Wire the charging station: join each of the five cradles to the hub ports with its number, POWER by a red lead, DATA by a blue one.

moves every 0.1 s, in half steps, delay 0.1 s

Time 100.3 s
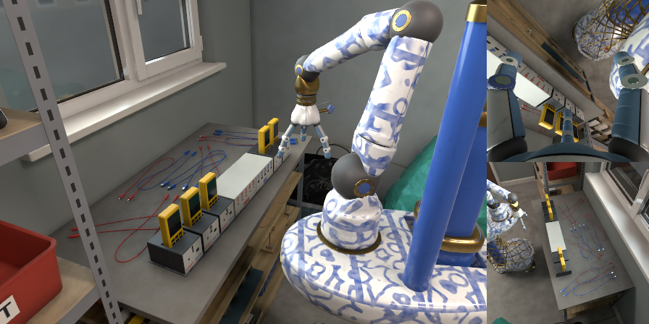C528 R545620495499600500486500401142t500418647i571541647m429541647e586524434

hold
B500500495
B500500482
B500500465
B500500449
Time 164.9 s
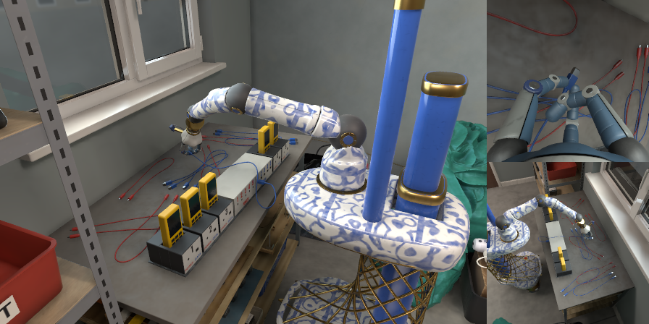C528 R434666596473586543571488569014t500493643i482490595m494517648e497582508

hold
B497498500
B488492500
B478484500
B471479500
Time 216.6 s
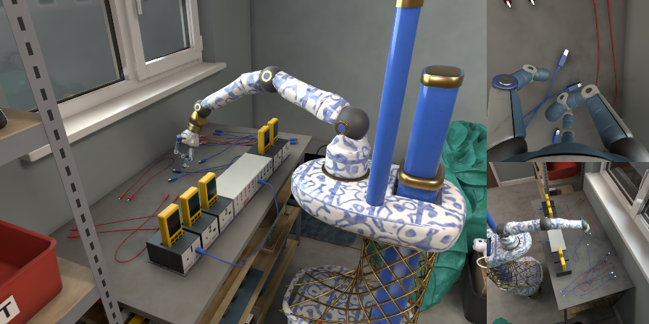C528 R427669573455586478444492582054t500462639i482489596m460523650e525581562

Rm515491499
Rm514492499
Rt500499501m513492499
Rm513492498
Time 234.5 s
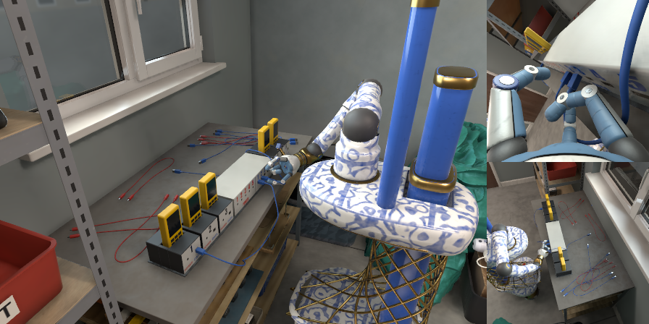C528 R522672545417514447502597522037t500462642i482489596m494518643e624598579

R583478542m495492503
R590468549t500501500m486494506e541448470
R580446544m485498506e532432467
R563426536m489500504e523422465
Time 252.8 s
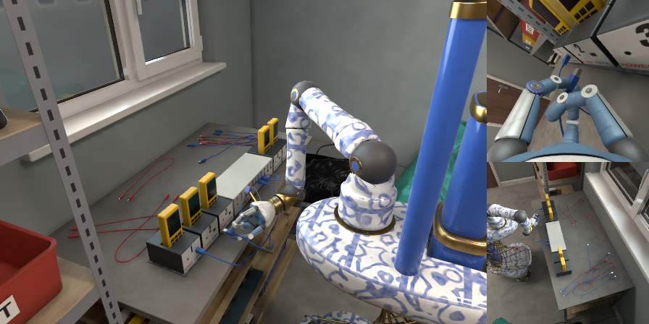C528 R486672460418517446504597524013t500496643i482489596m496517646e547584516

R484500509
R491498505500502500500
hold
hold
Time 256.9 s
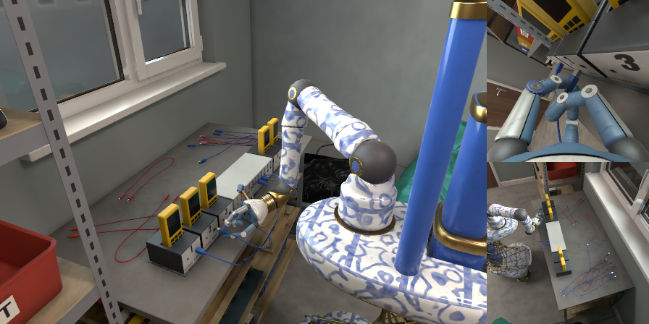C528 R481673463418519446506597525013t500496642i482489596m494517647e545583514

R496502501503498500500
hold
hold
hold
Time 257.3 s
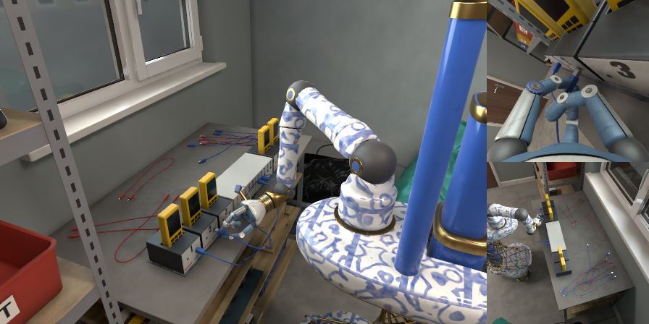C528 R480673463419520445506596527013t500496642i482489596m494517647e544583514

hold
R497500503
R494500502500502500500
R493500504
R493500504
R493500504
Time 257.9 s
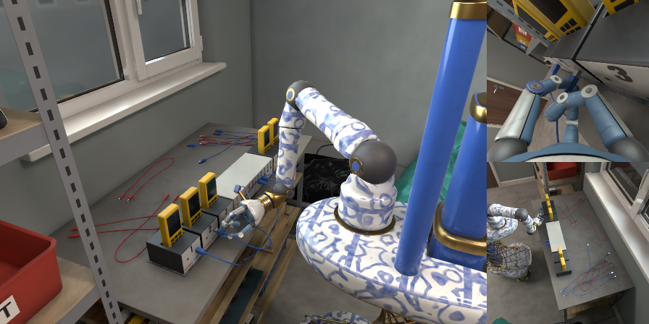C528 R479673464418520446506596527013t500496642i482489596m494517647e544583514

R493500504
hold
hold
hold
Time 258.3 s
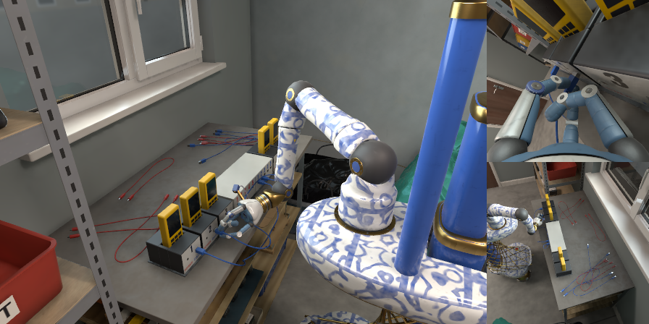C528 R478673464418520446506596527013t500496642i482489596m494517647e544583514

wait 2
R497500503504500502500
R494500502505498503500
R491500505505498503500
R490500506507500505500
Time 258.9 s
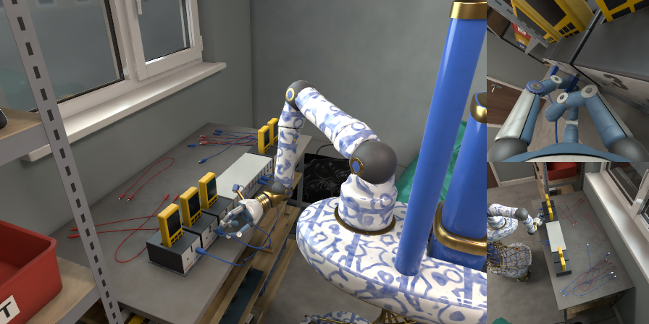C528 R478673465419520446504596529013t500496642i482489596m494517647e543583514

R488500505507500505500
R488500505505500503500
R488500505504500505500
R490502503504500505500
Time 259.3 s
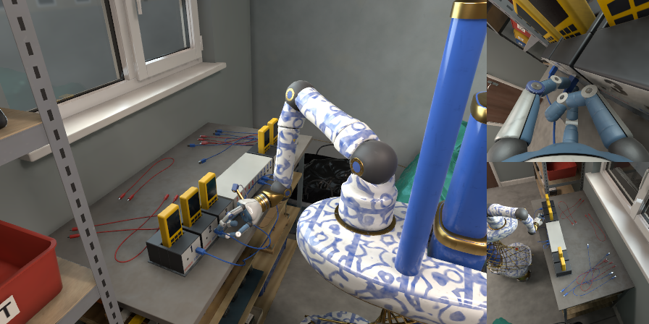C528 R477673465418520446502594533013t500496642i482489596m493517647e543583514

hold
R491500502
hold
hold
hold
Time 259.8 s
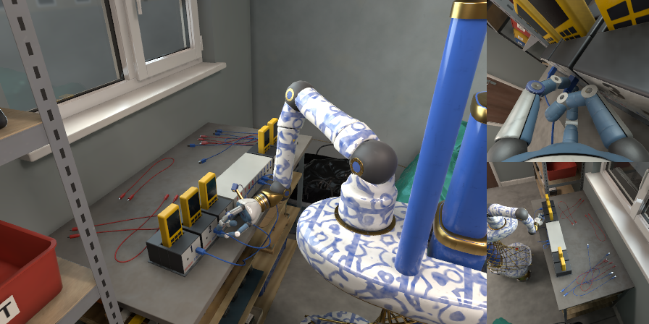C528 R477673465418520446500594534013t500496643i482489596m493516647e543583514

R491502502
R490502503
hold
R491500502
R496500501492502494500
R498498501485504489500
R500498500488504492500
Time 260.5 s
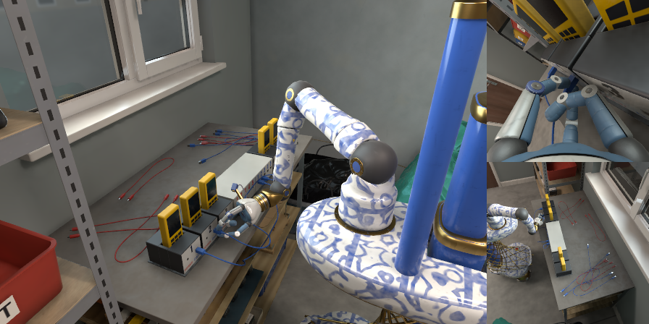C528 R477673465419520446504595530013t500496643i482489596m493516647e543583514

hold
hold
Rt500490501m500495498
Rt500488499m493504500
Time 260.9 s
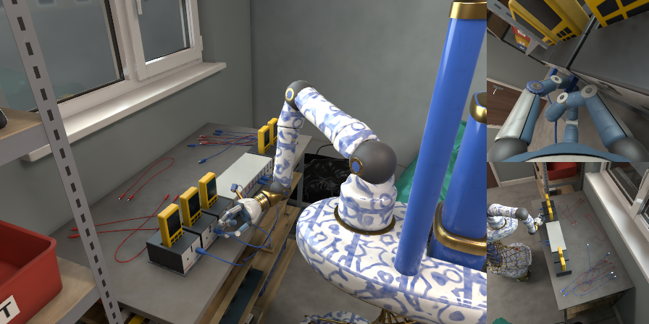C528 R477673465418520446506596527013t500495643i482489596m493516647e543583514

Rt500487501m489500499
Rt500487500m486494499
Rt500486500m488492499
Rt500485501m493490501
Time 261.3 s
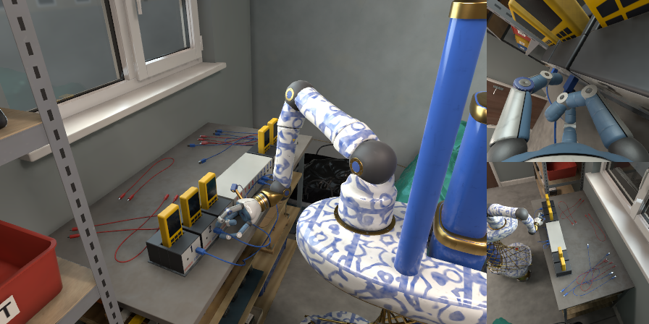C528 R476673465418520446506596527030t500477643i482489596m480513646e543583514

Rt500483501m502492501
Rt500486501m510498502
Rm515506501
Rm517508499
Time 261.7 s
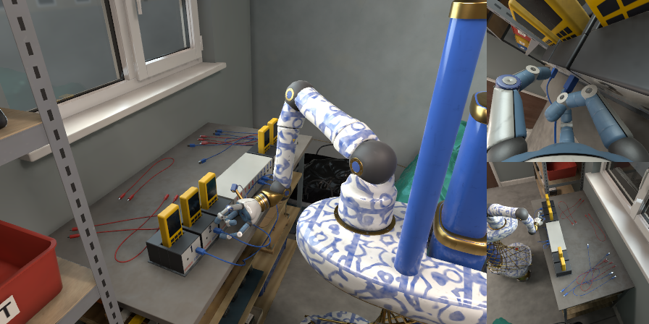C528 R477673465418520446506596526040t500460644i482489596m480510650e543583514

Rt500499500m521506496
Rm522504492
R498500504t500501499m518505492
R514494507m502501496
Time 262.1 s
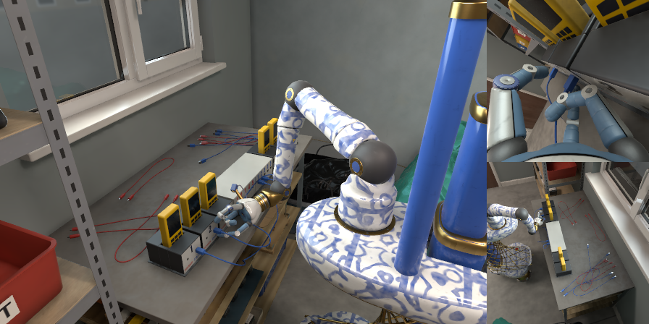C528 R477673465418520446506596526039t500459644i482489596m499520645e543583514

R530490514m487495500
R547484521m484492501
R560480527t500501500m485492503
R575474538t500502499m493496502
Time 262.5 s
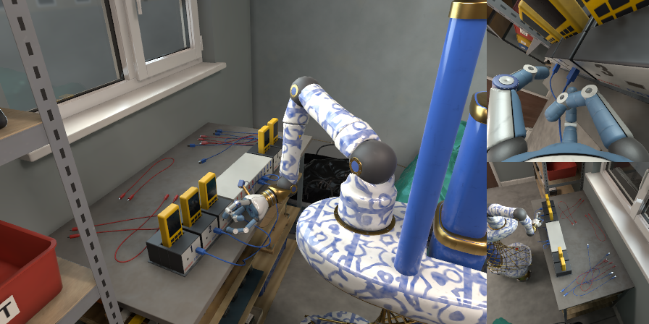C528 R486670470418520446506596527037t500460643i482489596m486512645e550578515

R584466546500498500500
R579446546m500499500
R565430539t500501499m501499500
R543430526
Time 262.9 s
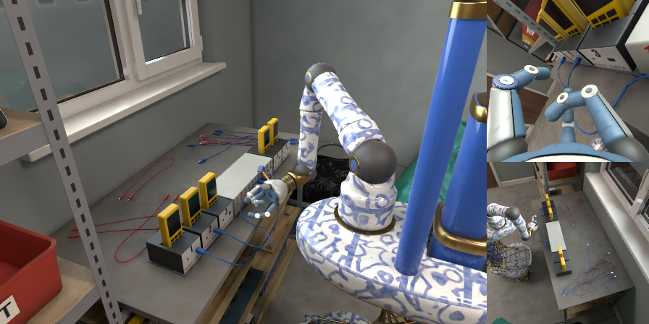C528 R503659479418521446507596527037t500462642i482489596m483510646e561565513

R526444518
R511468509
hold
hold
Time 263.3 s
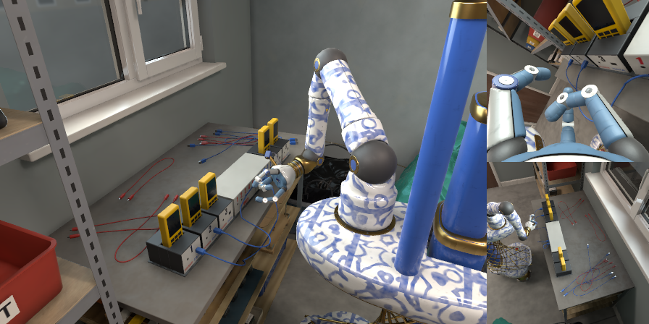C528 R506651481418521446507596527036t500462641i482489596m484510646e564558509

R500500500
Rt500501499i500501500m499500500
Rt500496502i505503515m492504503
Rt500481507i528516545m474514506
Rt500468508i564537554m460523504
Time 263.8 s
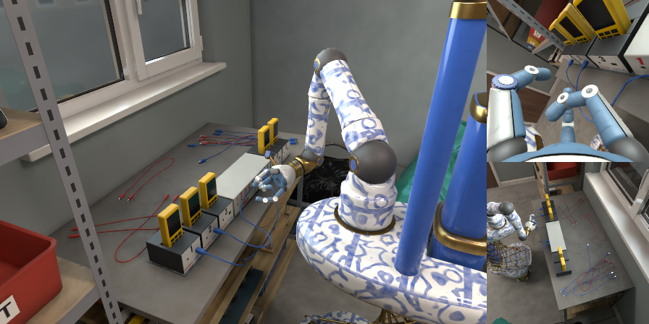C528 R506651481418520446506596527039t500460642i484491604m480512648e564558509

Rt500464503i575543537m462522500
Ri564537510m467519494
Rt500486497
Ri518511494
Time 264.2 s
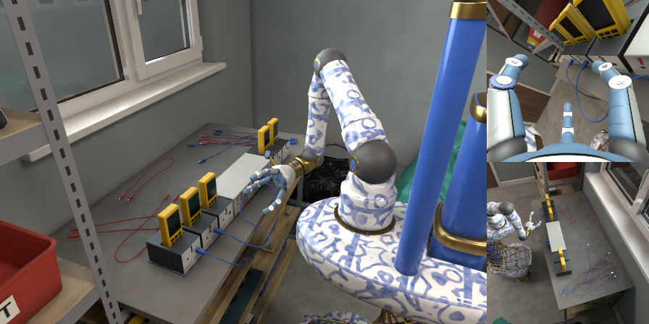C528 R506651481418520446506596527131t500422648i559534651m436537649e564558509

Rt500497499
R499498498503500500500t500505500i501501498m501499499
R488492489510496497500t500513501i494496500m507496500
R475486477521490490500t500515500i490494500m510494500
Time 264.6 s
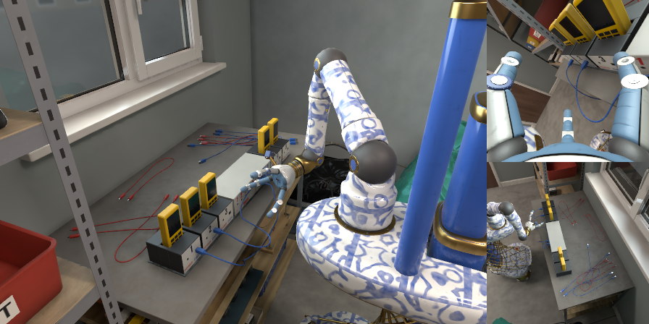C528 R506651481419522446507596528142t500422647i569540647m431540647e563556508

R459482464533486483500i490494500m510494500
R445482455544484478500t500506500i491495500m510495500
R437484448550482475500t500503500i491495500m510495500
R433488447550482475500t500503500i490495500m510494500
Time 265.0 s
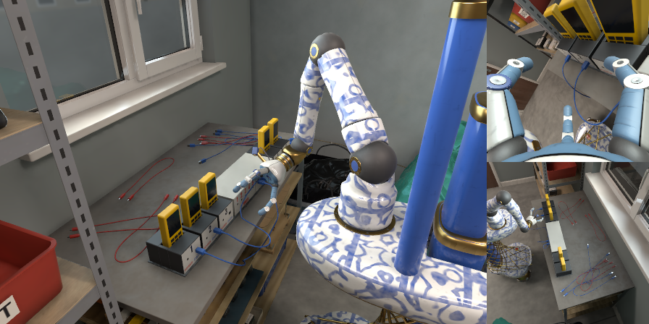C528 R496649473429547447514583554115t500435647i557533647m444533647e555539488

R435492443553486476500t500505500i491495500m509494500
R438496437554490474500t500507500i491494500m510494500
R449500431554494474500t500508500i490494500m510494500
R463506432553500476500t500508499i490494498m510494497
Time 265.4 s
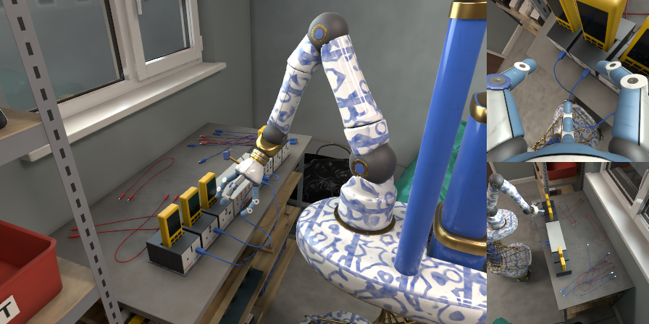C528 R483648460446577465521552583093t500442647i546526647m455526647e551528464

R481508450538504483500t500508500i490494494m510494493
R497508469523504490500t500508500i490494490m510494489
R505510478516504491500t500509500i489494488m511494489
R505510478516506491500t500511493i490494491m510495492
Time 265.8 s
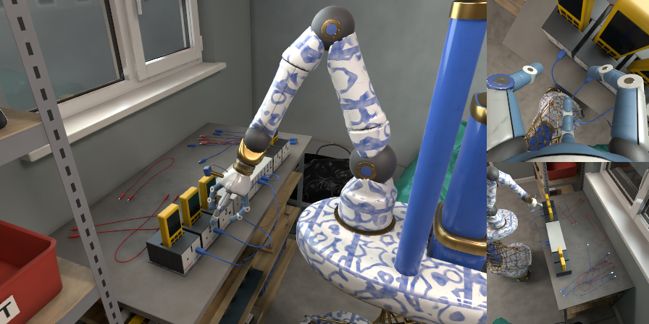C528 R479650451455589487527527592065t500452647i532518639m469518638e550526454

R502510477515506493500t500512489i491495495m509495496
R502512477513504491500t500512488i492495499m508495499
R505512478513504491500t500511492i495497500m505497500
R509520471518506490500t500509496i495497500m504497500
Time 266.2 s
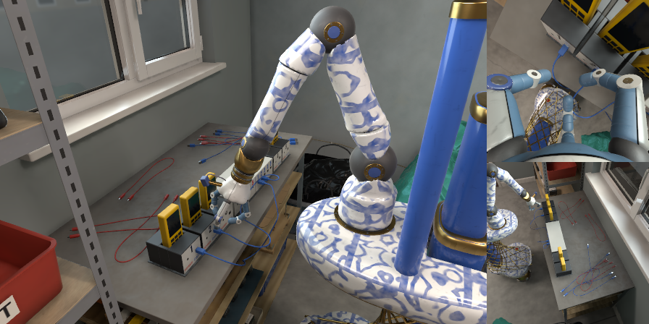C528 R480653447461592498532516594038t500467635i521512633m479512633e546526440

R514534470521510487500t500506499i495497500m504498500
R513540465521510487500t500505500e476534373
R513542465521510487500t500504500e484544374
R512548471521510487500t500507500e482558375
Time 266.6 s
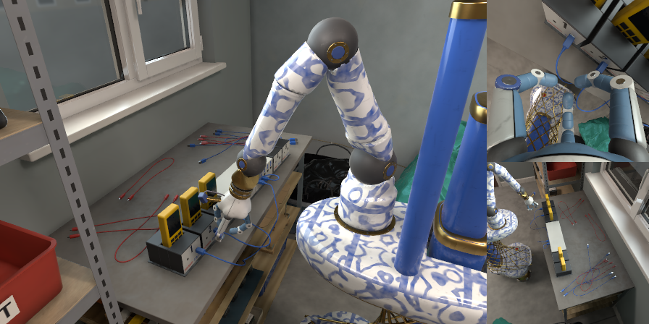C528 R482660440469594513538500592026t500475633i516509633m483510633e542533414

R506556476519510489500t500503499i497498498m504498498e476570386
R498556483515510490500t500506496i491495494m509495494e473568410
R492546491511506491500t500500499i499500499m501499499
R493528498506502495500t500501501i503502502m497502502
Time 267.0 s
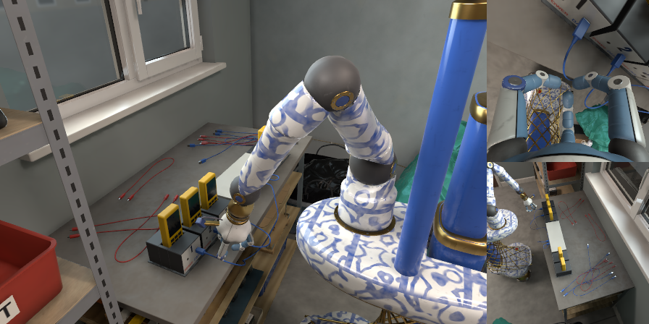C528 R483671436479594527544485588014t500482631i511506630m489507630e536547395

R497512500m495503503
hold
hold
hold
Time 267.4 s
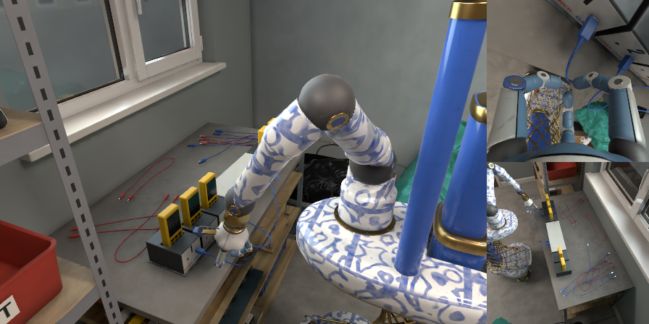C528 R483674436480594528544483588021t500481633i515509633m485509632e535549393

B500496500
B501487500
R501498502 B502474500
B503461500
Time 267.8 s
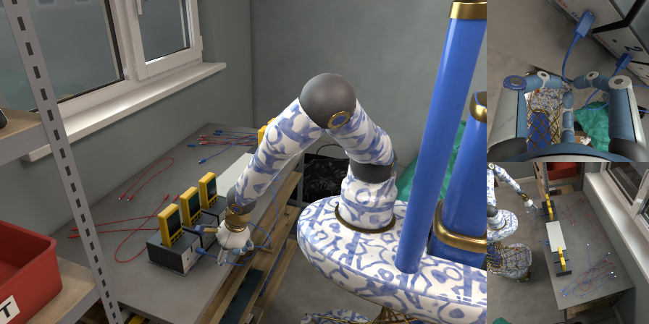C528 R485674441480594528544483588021t500481633i516509633m484509632e538549399

B503452500
B503447500
B503444500
B504445500
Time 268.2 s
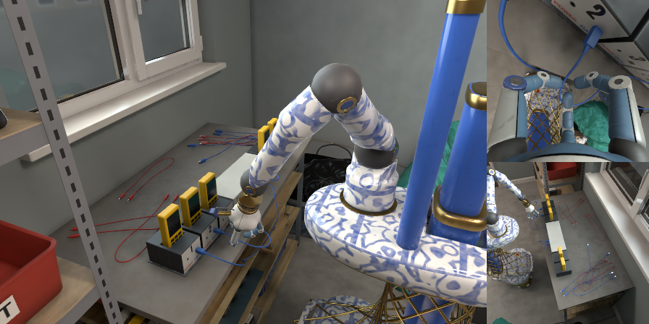C528 R494673462480594528544483588021t500481633i516509633m484509632e547549419

B504448500
B503456500
B502466500
B501479500
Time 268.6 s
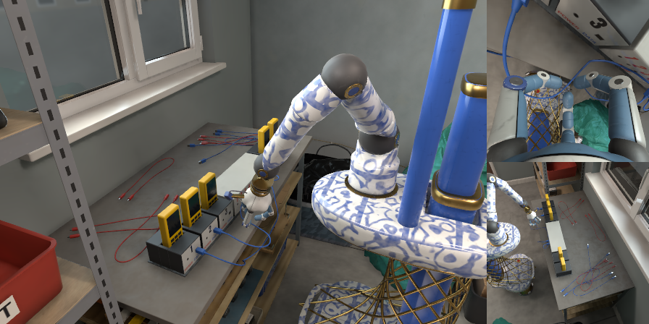C528 R502673480480594528544483588021t500482633i516509633m484509632e555549437

B500491500
hold
hold
hold
